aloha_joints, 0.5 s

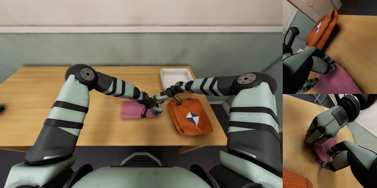R joints 112 29 27 91 -8 -33 -98, 500 -119 31, 1 11 -99, 2 99 11, 28, tips 13 20 104, 17 59 105, 3 61 105, -11 61 102. L joints 111 -1 42 97 3 -8 -74, 418 -104 22, -1 0 -100, -4 100 0, 0, tips 11 -30 104, 16 -42 105, 4 -43 106, -10 -39 103. Torso joints 692. Base. Head 0 52. Camera 130 -2 618, 61 0 -79, 0 -100 0
[1.933, -0.012, 0.738, 1.686, 0.059, -0.143, -1.296, 0.00, 0.011, -0.030, 0.104, 0.016, -0.042, 0.105, 0.004, -0.043, 0.106, -0.010, -0.039, 0.103, 1.961, 0.509, 0.465, 1.583, -0.145, -0.583, -1.714, 0.34, 0.013, 0.020, 0.104, 0.017, 0.059, 0.105, 0.003, 0.061, 0.105, -0.011, 0.061, 0.102, 0.692, 0.000, 0.000, 0.000, 0.000, 0.908]

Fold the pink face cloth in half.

[1.932, -0.012, 0.738, 1.686, 0.059, -0.143, -1.296, 0.00, 0.015, -0.051, 0.096, 0.017, -0.029, 0.099, 0.004, -0.035, 0.102, -0.010, -0.039, 0.102, 1.923, 0.512, 0.464, 1.565, -0.165, -0.572, -1.725, 0.36, 0.013, 0.018, 0.105, 0.017, 0.060, 0.105, 0.003, 0.060, 0.105, -0.011, 0.061, 0.102, 0.692, 0.000, 0.000, 0.000, 0.000, 0.908]
